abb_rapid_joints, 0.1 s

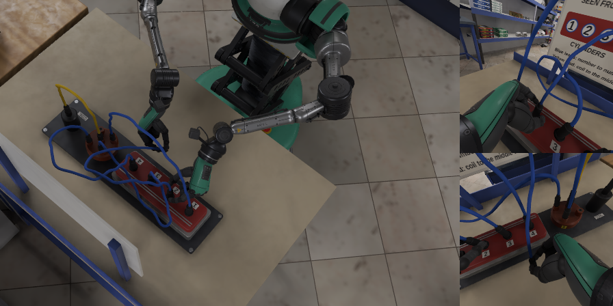R joints 120 13 -100 67 88 -65 114, 685 59 84, 9 65 -75, 70 -58 -42, 3, tips 15 35 124, 16 60 125, 7 45 62, -10 43 55, -22 42 50. L joints 124 38 -112 79 55 -46 130, 781 177 111, 58 -49 -64, -64 -76 0, 16, tips 15 -26 125, 15 -69 126, 6 -44 67, -10 -41 60, -22 -40 54. Torso joints 155. Base. Camera 1178 515 1559, -38 -18 -91, -61 78 10
T_ROB_R: MoveAbsJ [119.7,12.8,-99.7,66.6,87.8,-64.7,114.4], vmax, fine, tool0;
T_ROB_R: g_MoveTo 2.6;
T_ROB_R: Set_thumb [14.8,35.2,123.8];
T_ROB_R: Set_index [15.6,60.1,124.7];
T_ROB_R: Set_middle [6.8,45.4,62.4];
T_ROB_R: Set_ring [-10.5,43.0,55.4];
T_ROB_R: Set_little [-22.1,41.9,50.3];
T_ROB_L: MoveAbsJ [123.7,37.7,-112.1,79.4,54.7,-46.5,130.1], vmax, fine, tool0;
T_ROB_L: g_MoveTo 15.7;
T_ROB_L: Set_thumb [14.6,-25.9,124.6];
T_ROB_L: Set_index [14.9,-69.3,125.7];
T_ROB_L: Set_middle [6.4,-43.9,67.4];
T_ROB_L: Set_ring [-9.8,-40.9,59.9];
T_ROB_L: Set_little [-22.1,-40.4,53.5];
Set_torso [154.5];
Set_base [0.0,0.0,0.0];

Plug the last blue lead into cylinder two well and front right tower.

T_ROB_R: MoveAbsJ [120.5,12.6,-99.8,66.3,88.5,-65.0,114.1], vmax, fine, tool0;
T_ROB_R: g_MoveTo 0.0;
T_ROB_R: Set_thumb [15.0,47.0,119.9];
T_ROB_R: Set_index [18.1,48.2,120.7];
T_ROB_R: Set_middle [6.7,45.5,62.7];
T_ROB_R: Set_ring [-10.7,43.2,55.2];
T_ROB_R: Set_little [-21.7,41.9,50.2];
T_ROB_L: MoveAbsJ [124.7,39.4,-112.0,81.6,54.7,-47.2,130.0], vmax, fine, tool0;
T_ROB_L: g_MoveTo 15.2;
T_ROB_L: Set_thumb [14.7,-25.2,124.6];
T_ROB_L: Set_index [14.9,-68.1,125.8];
T_ROB_L: Set_middle [6.4,-43.3,72.6];
T_ROB_L: Set_ring [-9.9,-40.8,61.4];
T_ROB_L: Set_little [-21.1,-39.7,58.4];
Set_base [0.0,0.2,0.0];
